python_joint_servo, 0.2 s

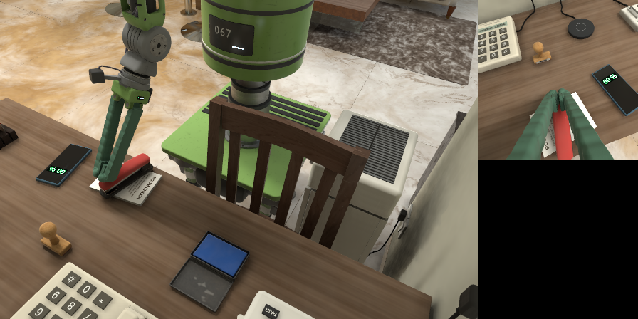R joints 3 59 118 9 -29 -1, 676 -58 825, 53 -10 -84, -20 -98 0, 0. Torso joints 111. Camera 1029 473 1429, -64 -32 -70, -49 87 4
arm.servo_j([0.056, 1.034, 2.052, 0.154, -0.513, -0.010])
arm.gripper.move(0.000)
torso.move(0.111)

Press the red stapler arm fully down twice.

arm.servo_j([0.054, 1.026, 2.062, 0.156, -0.512, -0.010])
